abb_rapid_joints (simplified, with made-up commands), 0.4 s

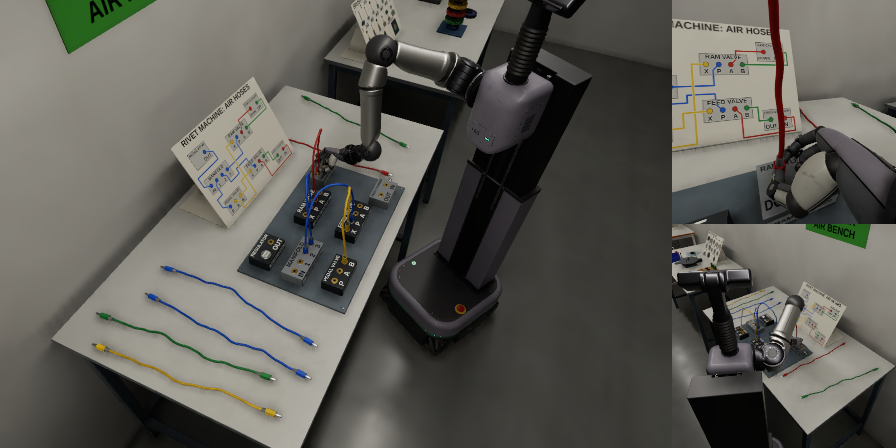R joints 118 27 7 115 43 69 43, 489 -329 67, 72 -14 -68, -17 -99 2, 3, tips 14 28 91, 16 49 92, 5 38 52, -8 37 47. Torso joints 826. Base. Camera 1151 612 1118, -41 -51 -76, -81 59 4
MoveAbsJ [118.2,27.1,7.2,115.2,42.7,68.8,42.7], v10, fine, tool0;
g_MoveTo 2.6;
Set_thumb [13.9,28.3,90.7];
Set_index [15.6,48.9,92.5];
Set_middle [5.4,38.0,52.4];
Set_ring [-8.2,36.5,47.2];
Set_torso [826.5];
Set_base [0.0,0.0,0.0];

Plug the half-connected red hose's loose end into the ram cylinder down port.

MoveAbsJ [115.8,26.6,7.6,113.8,42.3,69.2,43.6], v30, fine, tool0;
g_MoveTo 0.4;
Set_thumb [17.5,53.8,71.0];
Set_index [21.5,23.5,70.3];
Set_middle [5.4,38.0,52.3];
Set_ring [-8.2,36.6,47.2];
Set_base [-0.1,-0.1,0.0];
